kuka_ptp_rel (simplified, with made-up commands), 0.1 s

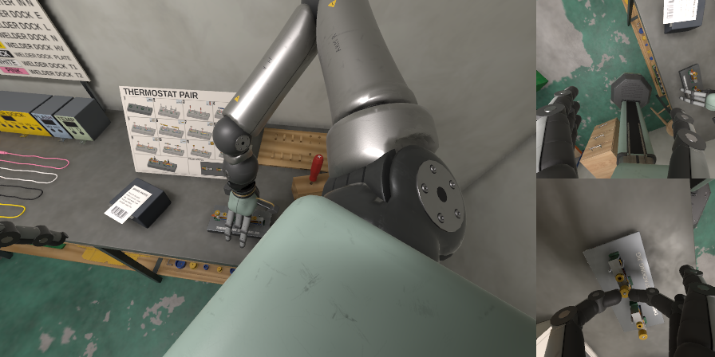R joints -58 132 32 139 -52 -10 62, 337 -265 52, 1 0 -100, -26 96 0, 8, tips 0 -14 129, 23 81 144, 0 11 131, -23 80 144. L joints 145 28 -110 121 -71 45 -88, 398 102 361, 0 0 -100, 0 -100 0, 126, tips 0 76 145, 23 -74 147, 0 -74 147, -23 -74 147. Torso joints 738. Base. Head -52 52. Camera 100 -60 637, 38 -48 -79, -79 -62 0

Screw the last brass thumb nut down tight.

R: PTP_REL {A1 -0.01, A2 -0.02, A3 0.12, A4 0.03, A5 -0.12, A6 0.04, A7 0.07}
R: GRIP(0.0)
L: PTP_REL {A1 0.04, A2 0.03, A3 -0.02, A4 -0.01, A5 -0.02, A6 0.04, A7 -0.06}
